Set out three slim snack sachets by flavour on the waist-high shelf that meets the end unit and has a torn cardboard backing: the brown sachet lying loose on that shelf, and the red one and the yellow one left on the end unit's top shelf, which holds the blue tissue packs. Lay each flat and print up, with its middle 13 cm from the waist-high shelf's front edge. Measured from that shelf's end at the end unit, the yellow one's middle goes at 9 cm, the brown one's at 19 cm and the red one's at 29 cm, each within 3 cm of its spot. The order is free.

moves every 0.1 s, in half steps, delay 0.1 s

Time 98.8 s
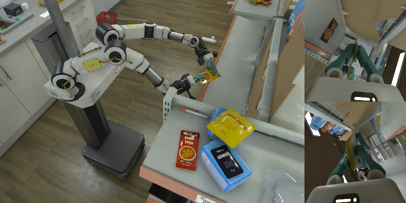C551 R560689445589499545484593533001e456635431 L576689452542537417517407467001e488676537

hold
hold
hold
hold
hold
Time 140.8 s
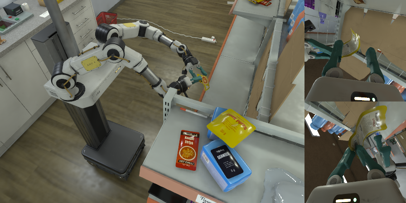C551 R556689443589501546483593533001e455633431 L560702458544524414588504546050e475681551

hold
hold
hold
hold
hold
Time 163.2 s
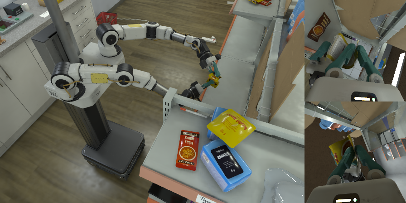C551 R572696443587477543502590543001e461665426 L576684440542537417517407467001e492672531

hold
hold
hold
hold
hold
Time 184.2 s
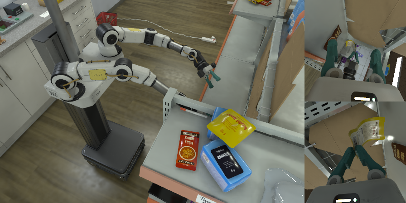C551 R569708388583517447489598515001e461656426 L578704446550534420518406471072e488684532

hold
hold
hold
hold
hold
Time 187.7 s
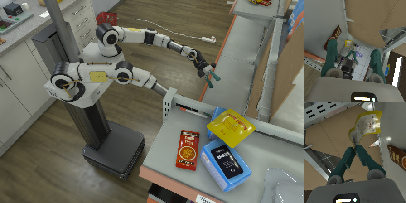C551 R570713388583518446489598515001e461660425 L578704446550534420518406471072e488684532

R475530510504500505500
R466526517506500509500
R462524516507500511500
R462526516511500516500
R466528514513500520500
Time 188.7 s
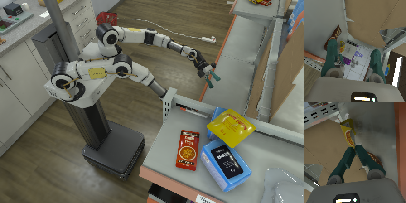C551 R557730394575545452466589530001e460653428 L578704446550534420518406471072e488684532

R479520508510500514500
R488510504506500509500
R493502500
hold
hold
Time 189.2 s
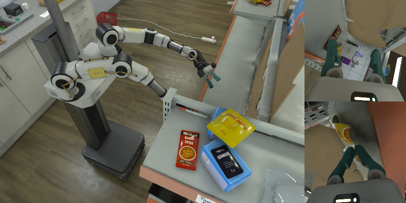C551 R554734396571554455458584535001e460651427 L578704446550534420518406471072e488684532

hold
hold
hold
hold
hold
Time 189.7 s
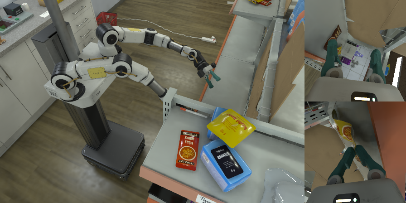C551 R554733396571554455458584535001e460651427 L578704446550534420518406471072e488684532

hold
hold
hold
hold
hold
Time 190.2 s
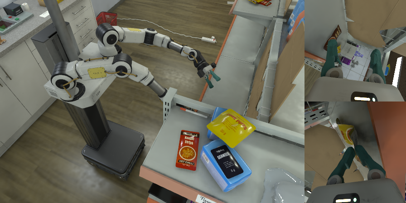C551 R554733396571554455458584535001e460651427 L578704446550534420518406471072e488684532

hold
hold
hold
hold
hold
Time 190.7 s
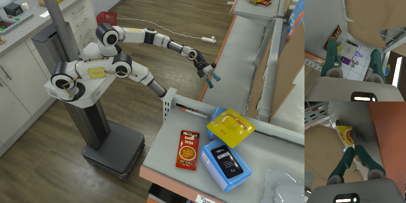C551 R554733396571554455458584535001e460651427 L578704446550534420518406471072e488684532

hold
hold
hold
hold
hold
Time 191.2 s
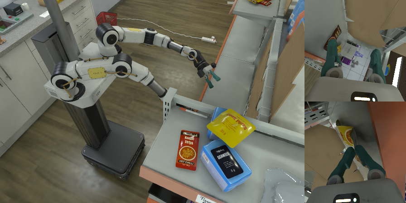C551 R554733396571554455458584535001e460651427 L578704446550534420518406471072e488684532

hold
hold
hold
hold
hold
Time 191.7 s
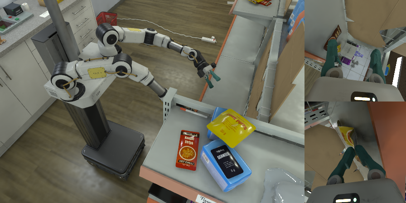C551 R554733396571554455458584535001e460651427 L578704446550534420518406471072e488684532

hold
hold
hold
hold
hold
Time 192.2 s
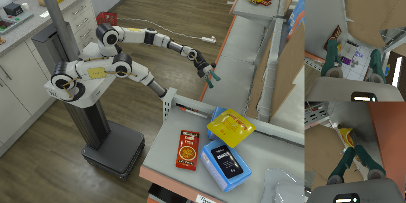C551 R554733396571554455458584535001e460651427 L578704446550534420518406471072e488684532

R497498498500500500520 L493500493507504493500
R496498500503502499500 L488504485516510486500
R494498499512508500500 L483506478523514479500
R493498500522514502500 L481508474526516476500
R492498502530518505500 L480508471528518473500
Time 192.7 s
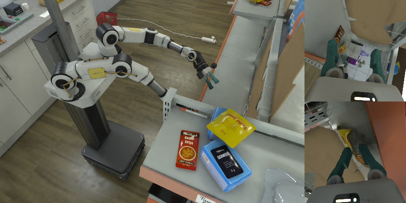C551 R554734396570556455459583538014e460651427 L577705444549537421509408463072e488683532

R492498505533520504500 L480508471528518473500
R490496508533520504500 L479508473528518473500
R486496510530520505500 L481508474527516475500
R483490513527518505500 L479508473527518475500
R481486516523516505500 L480508471528518473500
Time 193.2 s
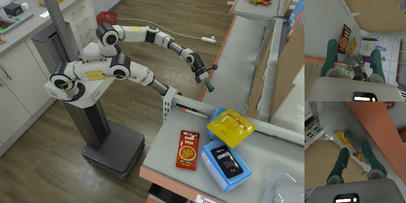C551 R552733398560570460466567566026e460648421 L572708436546545424480422441072e491679530

R476476520515510502500 L482508472528518473500
R474470524 L484506473527516475500
R481476516 L487504483518510483500
R490488508
hold
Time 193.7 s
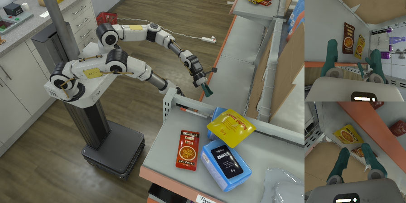C551 R548728402557574463469560574026e458640420 L569710431546551428459440431072e493674527

hold
hold
R490484508491494495497e497488531
R484468518484488488500
R479454527477482484500
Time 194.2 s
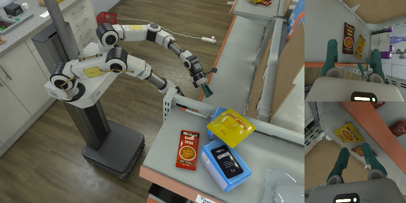C551 R547727403559572463468563571026e457639421 L569710431546552428459440431072e493673527

R477450530474478481500
R476448532470476479500
R476446532470476479500
R475446529471478478500
R474446526471476478500
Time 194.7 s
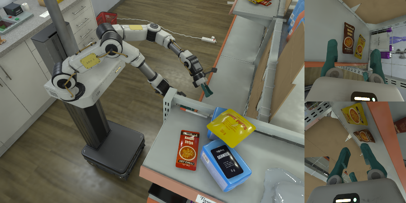C551 R542715411576553462468581549023e452629435 L569710431546551428459440431072e493674527

R470448522473474479500
R468448518476470483500
R464450513480466483500
R463450507483464485500
R460452504485462486500
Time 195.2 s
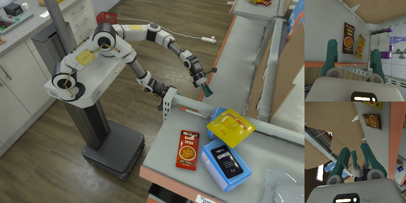C551 R535703416591533474473593524023e446620435 L569710431546551428459440431072e493674527

R458452500487462487500
R456452499487460487500
R454452498487460487500
R453452497485460486500
R454452495485460486500
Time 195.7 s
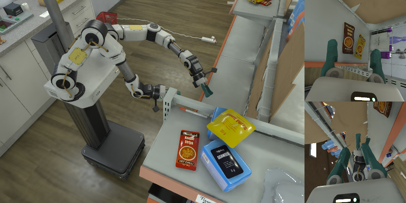C551 R525692417597522501478597505023e439611428 L569710431546551428459440431072e493674527

R456452492487460487500
R456452487487460487500
R458454484487460487500
R459456482484460488500
R459452472481468493500
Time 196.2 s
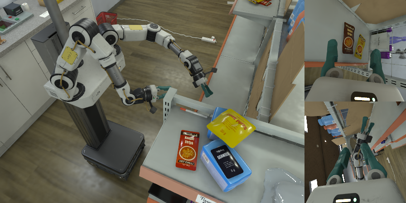C551 R514681414594515531488599488023e433605421 L569710431546551428459440431072e493674527

R456448461475476499500
R456440445467488503500
R456438430461494506500
R460436416459500510500
R464438410458502511500
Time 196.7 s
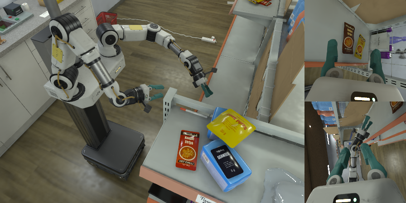C551 R504668403589526539489592463023e419598417 L569710431546551428459440431072e493674527

R469438406458502511500
R468438403458502511500
R468440403458502511500
R469440406458502511500
R467438405458502511500
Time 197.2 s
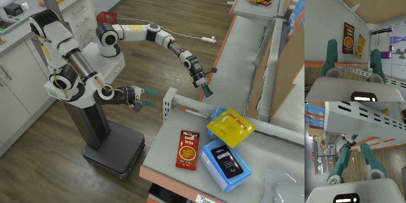C551 R497654380585546525481573434023e404594416 L569710431546551428459440431072e493674526

R469438406458502511500
R470438404458502511500
R475442407459504510500
R488450413460506511500
R503458419464510513500
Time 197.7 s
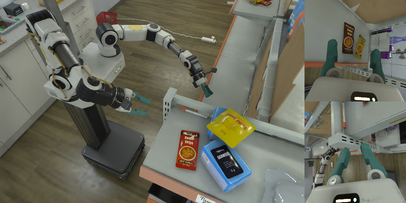C551 R491641359581558507474547415023e400593416 L569710431546551428459440431072e493674526

R521466428467518515500
R533474436470526514500 L499498502
R544482440472530515500
R550488442472530515500
R555494445473530514500
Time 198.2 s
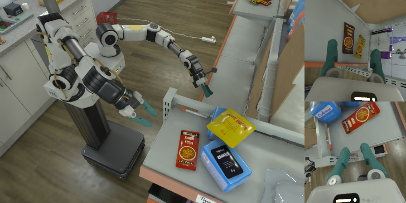C551 R497634340570567475454516413023e409595414 L569710431546551428459440431072e493674527

R560504448475530513500
R571524450485526512500
R579542452496522510500
R571550462501516506500
R554544474502510504500
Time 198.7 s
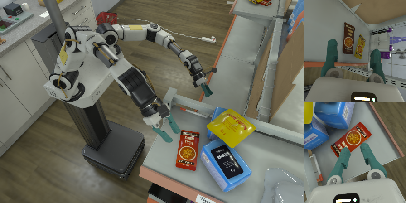C551 R514638327555570454436500424023e431605411 L569710431546551428459440431072e493673527

R528526489
R508510498501502498500
L494496501
hold
hold
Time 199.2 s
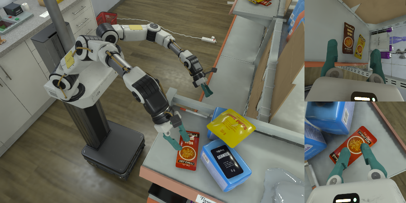C551 R519643325553570452433500426023e438612407 L569710431546551428459440431072e493673527

hold
hold
R499502502
hold
hold
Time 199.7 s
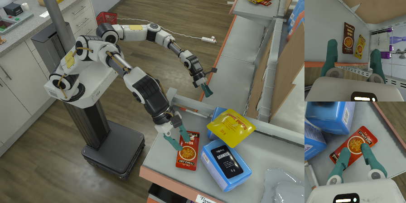C551 R519643325553570452433500426023e439613407 L569710431546551428459440431072e493673527

hold
L490502486506506494460
L481508470512512488460
L474514455518516483460
L471516449520518479460
L470516446522518476476e511494462
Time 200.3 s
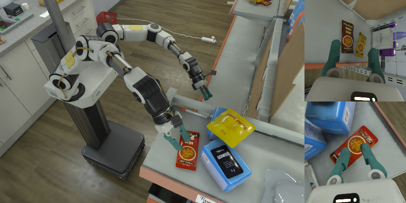C551 R520643325553570452433500426023e439613407 L567711427545553428453446430060e494672524

L468518445522518476500e509500459
L467518447521518478500
L468516445521520478500
L470518446522520476500
L472522447522520476500
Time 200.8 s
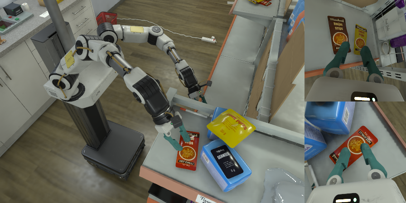C551 R519644325553570453433500426023e439612408 L560716413544557431432471432024e497671514

L476536443521518478500
L480550441520518479500
L487550449517514484500
L493542463513510487500
L495524481
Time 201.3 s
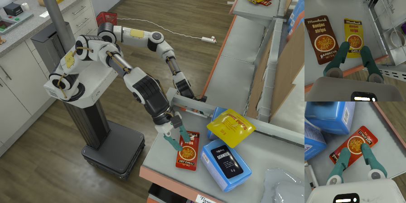C551 R519644325553570453433500426023e439612408 L555726399544561434419496441024e497672500

L496508495502502497500
hold
L498498503
hold
R506502494 L503504495
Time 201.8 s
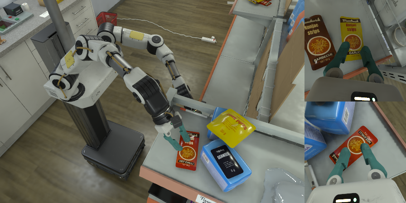C551 R519643325553570453433500426023e439612408 L555729396545562435418500443024e497673496

R519508481 L514510485
R524522473 L518522478500502500500
R522536476 L516534482
R511538486 L508534491
R502526497 L501522498
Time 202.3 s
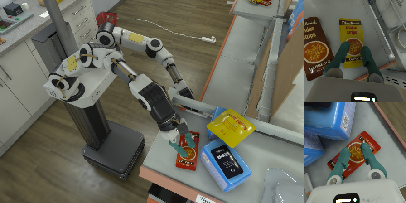C551 R524648320552571453433500426023e442618402 L558734392544562435417500444024e495675489

R498510503 L496510502
R497504505
L496500502
hold
hold
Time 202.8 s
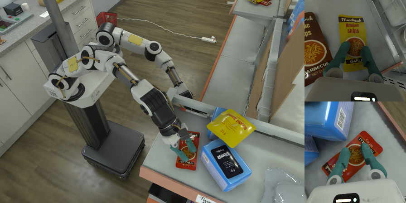C551 R524651320553570452433500426023e443619402 L559737392544562435417500444024e494677486

hold
hold
L498498503
hold
hold
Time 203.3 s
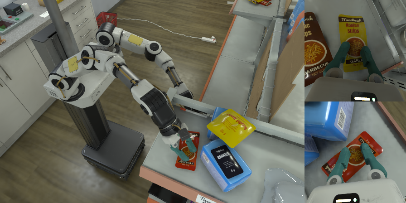C551 R524651320553570452433500426023e443619402 L559737392544562435417500444024e494677486

hold
R490502505500490500500 L496500502
R481502507500478500500 L497500501
R470502510502468501500 L499500494499492502500
R465502511502464501500 L502500485500482500500
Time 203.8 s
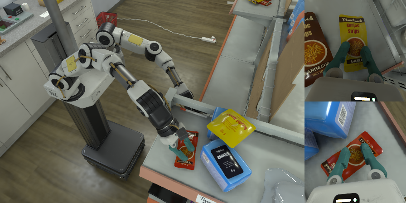C551 R523651320557570457440500420023e441617402 L559737392544562435417500444024e494677486

R462502512502462501500 L506500475500472500500
R462502512502462501500 L508498472500468500500
R462502512502462501500 L506498475500472500500
R464502513502460501500 L504496482500478500500
R463502515500460500500 L500476493
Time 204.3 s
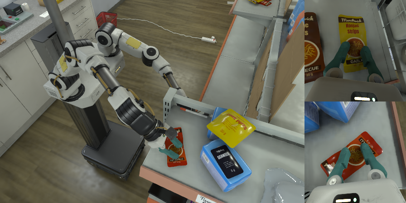C551 R515651323567570476467499406023e432610398 L561737387557562445431499428024e490678477

R463500515500460500500 L492454502498494499532
R462500516502462501500 L475440513492496505500e529478556
R462500516502462501500 L456440522485494509500
R467500512502468501500 L439434530477492514500
R475500510503476499500 L427426535472490518500
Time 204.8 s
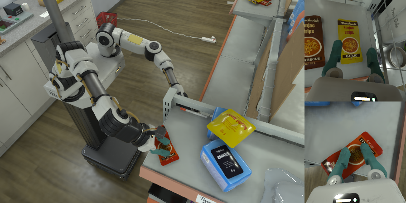C551 R506651326571570498498499400023e427609394 L556726388558561445436492424056e494675484

R484500507502486501500 L423422537470488519500
L423422537470490519500
R496500502500498500500 L423422537471490520500
L424422535470490522500
L423420530470490522500
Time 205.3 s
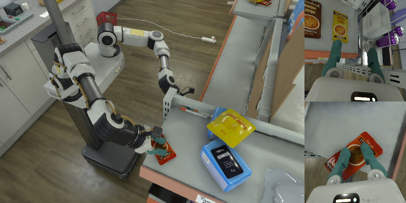C551 R504651327571570505507500400023e426610391 L537708397554555436446464424056e497673506

L423420525469488520500
L423418514469488520500
R498500503 L425418500469488520500
L425416484469490520500
L429418470469490520500
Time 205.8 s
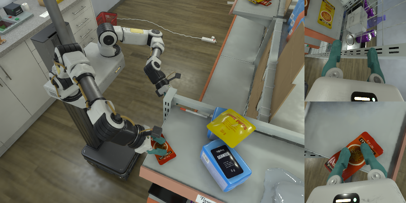C551 R504651327571570505507500400023e426610391 L519688400553546428462437432056e496676515

L434418455469488520500
L439422443469488520500
L441424435469488520500
L443426432470488519500
L444432423468488518500
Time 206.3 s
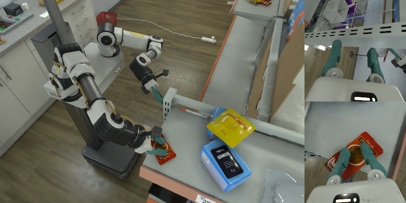C551 R504651327571570504507500400023e426610392 L504669388553536423481417448056e496678501

L448442416468490518500
L454452408468490518500
L458462404470490519500
L462474399470488519500
L466484399470490519500
